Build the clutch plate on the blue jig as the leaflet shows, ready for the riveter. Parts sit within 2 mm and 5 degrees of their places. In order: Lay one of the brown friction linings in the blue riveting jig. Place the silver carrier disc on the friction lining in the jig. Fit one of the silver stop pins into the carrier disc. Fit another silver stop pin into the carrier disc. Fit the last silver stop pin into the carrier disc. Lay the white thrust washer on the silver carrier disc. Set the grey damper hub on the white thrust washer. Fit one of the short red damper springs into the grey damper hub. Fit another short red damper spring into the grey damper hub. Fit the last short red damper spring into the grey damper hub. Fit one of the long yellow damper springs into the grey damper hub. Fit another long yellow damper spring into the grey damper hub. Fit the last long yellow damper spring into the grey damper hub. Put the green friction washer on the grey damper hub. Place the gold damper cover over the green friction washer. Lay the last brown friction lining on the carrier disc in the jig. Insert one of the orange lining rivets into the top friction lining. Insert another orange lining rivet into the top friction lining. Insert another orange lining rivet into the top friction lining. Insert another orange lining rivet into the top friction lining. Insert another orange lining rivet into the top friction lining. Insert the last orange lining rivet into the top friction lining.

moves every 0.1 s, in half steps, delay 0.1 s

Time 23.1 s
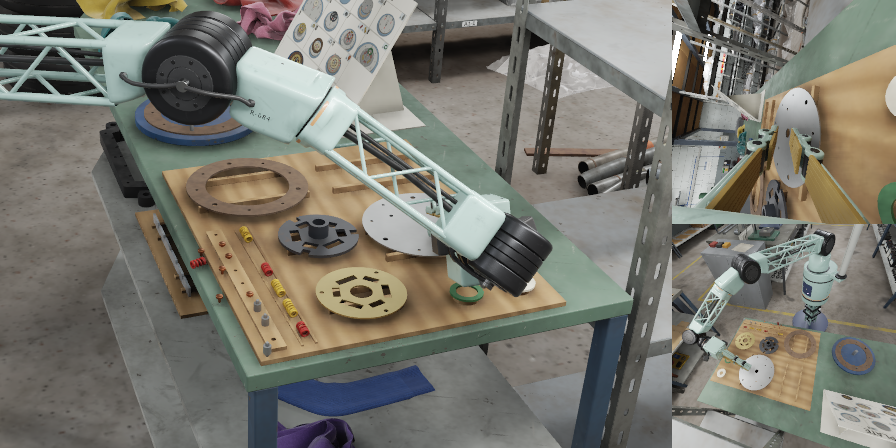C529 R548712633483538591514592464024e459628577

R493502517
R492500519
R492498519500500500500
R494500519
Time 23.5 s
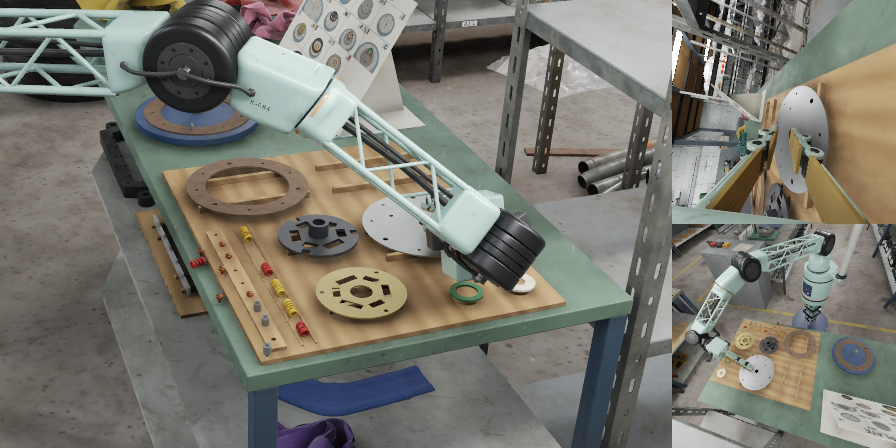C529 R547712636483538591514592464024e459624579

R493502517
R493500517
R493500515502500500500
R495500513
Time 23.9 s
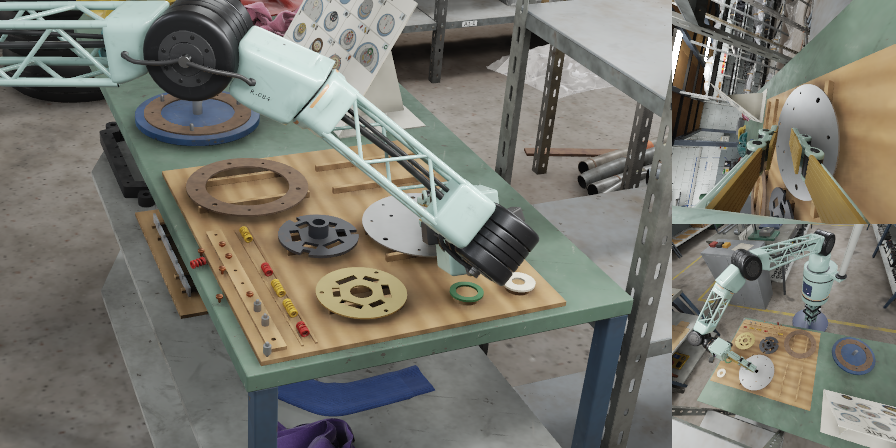C529 R545712640484537591514593465024e459621581

R496502507
hold
hold
hold
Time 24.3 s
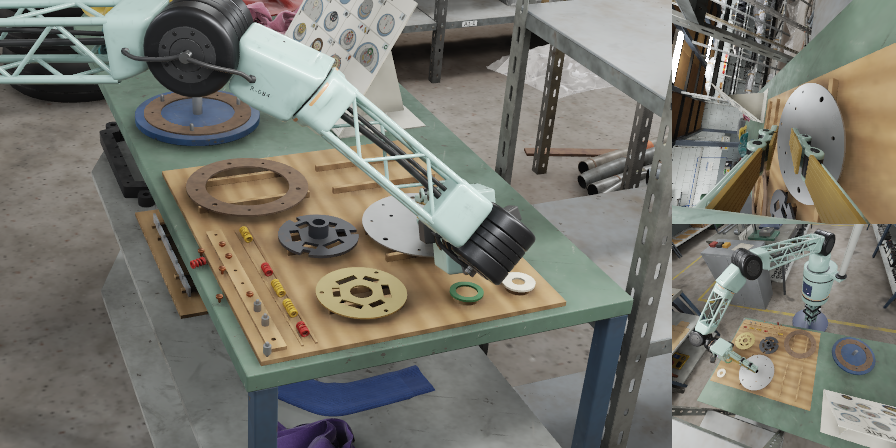C529 R545712641484537592514593465024e459620582

hold
R500488498498500502500
R501476494496498501500
R503474484490498498500
R505486473484498499500
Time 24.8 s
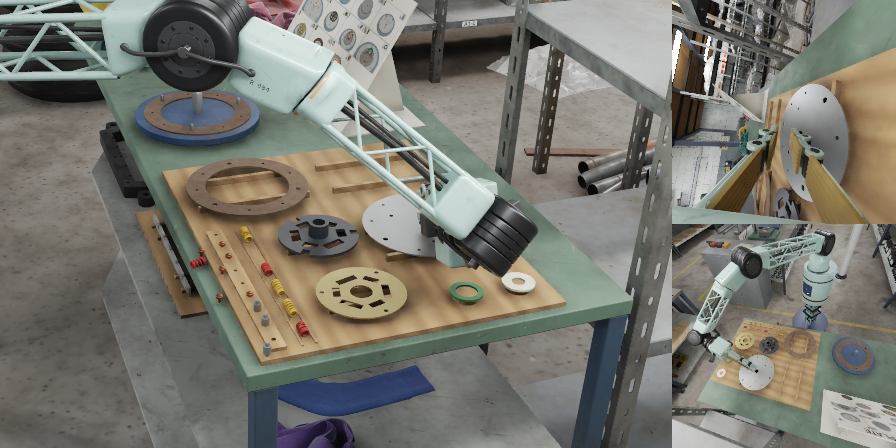C529 R545709641483538591514592464024e459619582

R509494455476500499500
R512500441468498498500
R513500435462498497500
R513504435460498496500
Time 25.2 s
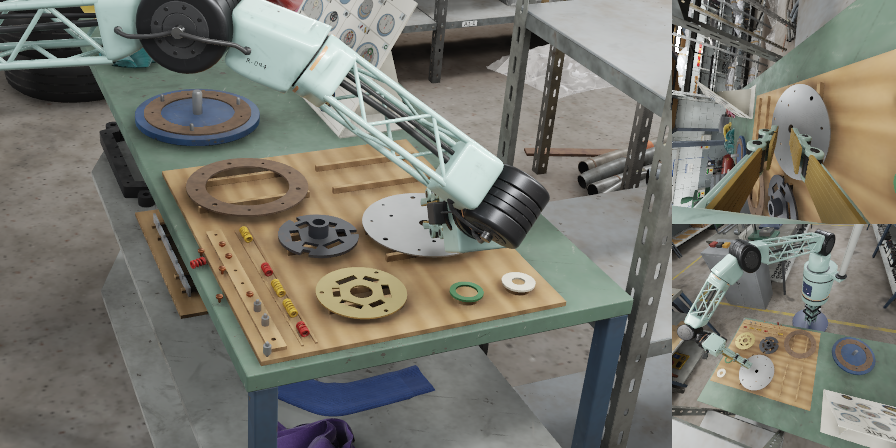C529 R547708631483554583515584448024e457612581

R513506443466496497500
R512506449472496497500
R512512462480498498500
R508512471
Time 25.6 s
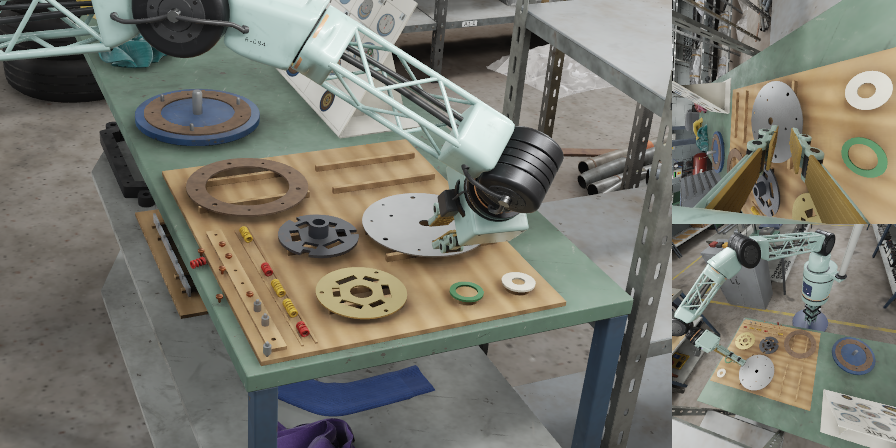C529 R549710618483570569517571432024e456607581

R507512483
hold
hold
hold
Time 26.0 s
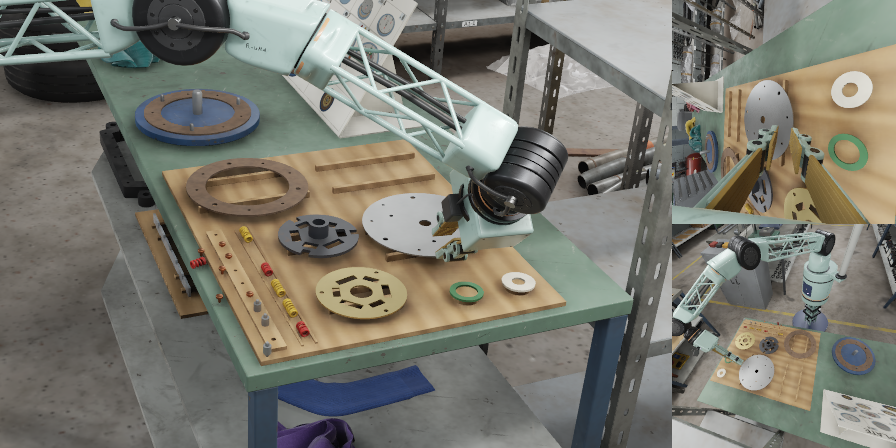C529 R550711616483572568517570431024e456609580

hold
R500512500
R502524500
R502530500
